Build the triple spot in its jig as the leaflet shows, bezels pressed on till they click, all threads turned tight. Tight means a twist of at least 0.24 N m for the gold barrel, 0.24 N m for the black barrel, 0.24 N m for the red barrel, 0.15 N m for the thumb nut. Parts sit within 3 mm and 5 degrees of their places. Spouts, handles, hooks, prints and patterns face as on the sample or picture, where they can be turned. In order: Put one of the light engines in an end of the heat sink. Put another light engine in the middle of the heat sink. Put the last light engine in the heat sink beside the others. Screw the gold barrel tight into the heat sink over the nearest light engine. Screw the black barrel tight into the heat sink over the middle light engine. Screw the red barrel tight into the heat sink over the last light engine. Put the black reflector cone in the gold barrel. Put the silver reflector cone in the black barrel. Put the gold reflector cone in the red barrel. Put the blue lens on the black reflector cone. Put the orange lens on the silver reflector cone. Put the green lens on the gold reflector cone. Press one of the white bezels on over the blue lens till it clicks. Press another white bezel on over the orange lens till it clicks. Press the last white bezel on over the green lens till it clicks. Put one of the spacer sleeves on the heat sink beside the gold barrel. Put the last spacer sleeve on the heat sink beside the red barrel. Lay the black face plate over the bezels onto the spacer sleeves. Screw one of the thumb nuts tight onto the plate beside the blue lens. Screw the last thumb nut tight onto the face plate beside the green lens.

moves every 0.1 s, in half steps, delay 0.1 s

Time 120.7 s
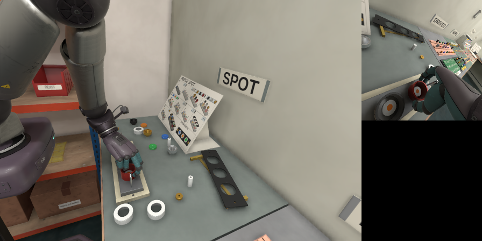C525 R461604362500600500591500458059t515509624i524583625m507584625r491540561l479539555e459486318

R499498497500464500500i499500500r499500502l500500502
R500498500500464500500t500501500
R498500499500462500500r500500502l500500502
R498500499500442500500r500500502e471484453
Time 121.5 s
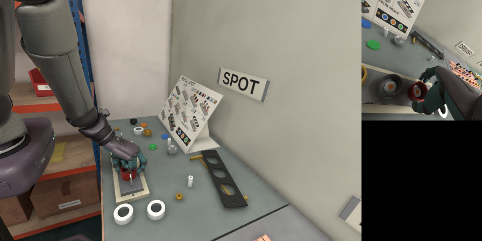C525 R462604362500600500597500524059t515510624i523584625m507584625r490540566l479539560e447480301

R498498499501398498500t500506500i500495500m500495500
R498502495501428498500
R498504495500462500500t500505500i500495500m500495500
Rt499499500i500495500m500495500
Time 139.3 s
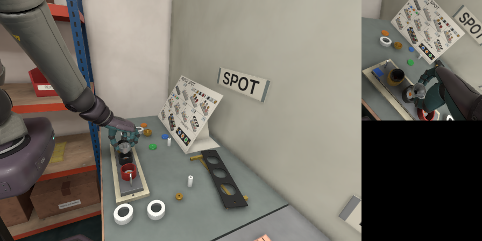C525 R453592380502600502578497562037t515520624i523572625m506572625r490543556l478542551e436468310

hold
hold
R500500500
hold
hold
R498500499
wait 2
R498512499
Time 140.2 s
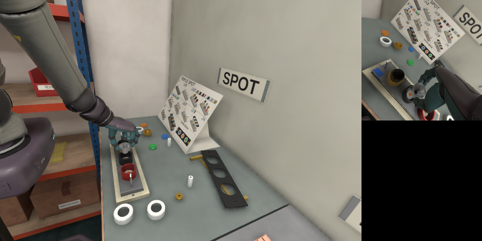C525 R453593380502600502578497562037t515520624i523572625m506572625r490543556l478542551e437469310

R498524499
R498536499
R500538500
R498532499
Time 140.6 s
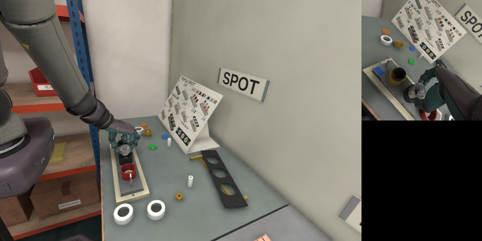C525 R453597380502600502578497562037t515520624i523572625m506572625r490543556l478542551e445475309

R498524499
hold
hold
hold
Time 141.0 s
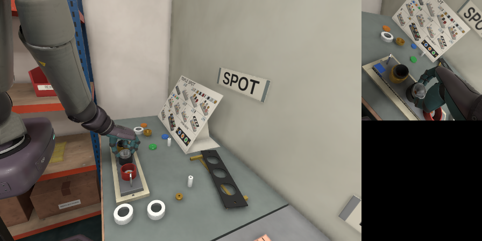C525 R453601380502600502578497562037t515520624i523572625m506572625r490543556l478542551e450479309

hold
Rt500507499i500497499m500496499
R498496499t500499500i500499500m500499500
R498494499t500498500i500502500m500502500
R499488502t500497500i500504500m500504500e487490495
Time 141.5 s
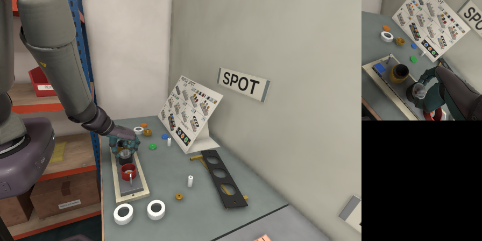C525 R453601380502600502578497562040t515518624i524572625m506573625r490543556l478542551e450479310

R502480511500498500500t500495500i500508500m500508500r500499502l500499501e477478504
R506470530500494500500i500506500m500506500r500500504l501497503e469466520
R514468565500490500500t500498500r500499504l501498505e478464552
R518470599500488500500t500499500r500497504l500499503e495476575
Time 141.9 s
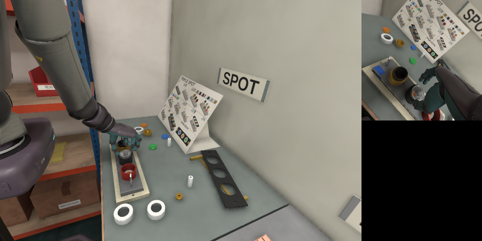C525 R454597383502600502577497564052t515513624i524580625m506580625r490542559l478539553e446475313

R523480624502490501500i500501500r500498504l500500502
R521492635r500499505l500500502
R521504636r500501503
R519512636500502500500r500500502l501500502e545540612
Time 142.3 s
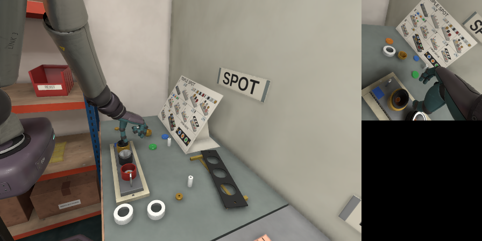C525 R458594403502600502574497568053t514513624i524581625m506580625r490540564l478539557e449475330

R518520633500504500500r500500501e544552609
R516528632500506500500l500500502e542562608
R515534623501508498500e535566603
R513532612501508498500l500500501e526564595
